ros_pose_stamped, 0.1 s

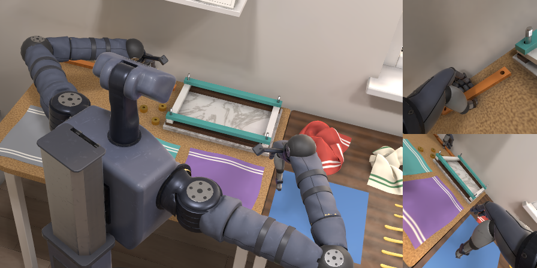R 405 -245 932, 0 0 -100, 74 67 0, 96, tips 15 -12 123, 21 106 124, 4 106 125, -13 107 122, -28 104 102. L 575 412 795, -1 0 -100, -92 -39 1, 28, tips 15 -25 124, 21 -68 125, 4 -68 125, -12 -69 121, -28 -70 109. Base. Camera -675 -733 2144, 59 42 -69, 63 -77 8
right_pose: {position: {x: 0.4052, y: -0.2448, z: 0.9318}, orientation: {x: -0.408, y: -0.913, z: 0.000, w: 0.000}}
right_gripper: {position: 0.0960}
right_thumb: {thumb_x: 0.0150, thumb_y: -0.0120, thumb_z: 0.1231}
right_index: {index_x: 0.0211, index_y: 0.1056, index_z: 0.1242}
right_middle: {middle_x: 0.0040, middle_y: 0.1063, middle_z: 0.1253}
right_ring: {ring_x: -0.0125, ring_y: 0.1067, ring_z: 0.1216}
right_little: {little_x: -0.0281, little_y: 0.1044, little_z: 0.1022}
left_pose: {position: {x: 0.5752, y: 0.4122, z: 0.7949}, orientation: {x: 0.835, y: -0.550, z: -0.003, w: 0.001}}
left_gripper: {position: 0.0282}
left_thumb: {thumb_x: 0.0149, thumb_y: -0.0248, thumb_z: 0.1241}
left_index: {index_x: 0.0210, index_y: -0.0680, index_z: 0.1254}
left_middle: {middle_x: 0.0043, middle_y: -0.0682, middle_z: 0.1255}
left_ring: {ring_x: -0.0123, ring_y: -0.0689, ring_z: 0.1213}
left_little: {little_x: -0.0279, little_y: -0.0703, little_z: 0.1087}
base: {forward: 0.0000, left: 0.0000, turn_left: 0.000}

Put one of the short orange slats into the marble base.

right_pose: {position: {x: 0.4051, y: -0.2447, z: 0.9318}, orientation: {x: -0.408, y: -0.913, z: 0.000, w: 0.000}}
left_pose: {position: {x: 0.5752, y: 0.4122, z: 0.7947}, orientation: {x: 0.835, y: -0.550, z: -0.003, w: 0.001}}
left_gripper: {position: 0.0185}
left_thumb: {thumb_x: 0.0149, thumb_y: -0.0298, thumb_z: 0.1241}
left_index: {index_x: 0.0210, index_y: -0.0630, index_z: 0.1254}
left_middle: {middle_x: 0.0043, middle_y: -0.0632, middle_z: 0.1255}
left_ring: {ring_x: -0.0123, ring_y: -0.0649, ring_z: 0.1213}
left_little: {little_x: -0.0279, little_y: -0.0653, little_z: 0.1087}
